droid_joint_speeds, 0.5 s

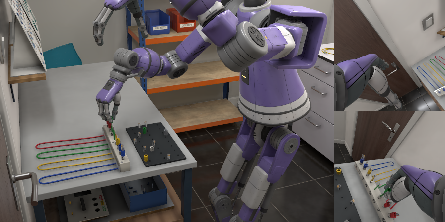R joints 44 25 -28 100 36 -78 4, 516 -116 104, 0 0 -100, 87 49 0, 4, tips 15 37 124, 24 56 126, 6 56 125, -10 43 56. L joints 110 37 -48 85 63 -108 35, 536 209 497, 0 0 -100, -100 0 0, 96, tips 15 12 123, 21 -106 124, 4 -106 125, -13 -107 122. Torso joints 516. Base. Camera 765 1156 773, -31 -84 -45, -94 35 -1

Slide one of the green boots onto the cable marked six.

[-0.02, 0.00, -0.01, -0.03, -0.01, 0.04, -0.01, 1.00, 0.000, 0.000, 0.000, 0.000, 0.000, 0.000, 0.000, 0.000, 0.000, 0.000, 0.000, 0.000, 0.00, 0.00, 0.00, 0.00, 0.00, 0.00, 0.00, 0.00, 0.000, 0.000, 0.000, 0.000, 0.000, 0.000, 0.000, 0.000, 0.000, 0.000, 0.000, 0.000, 0.000, 0.000, 0.000, 0.000]
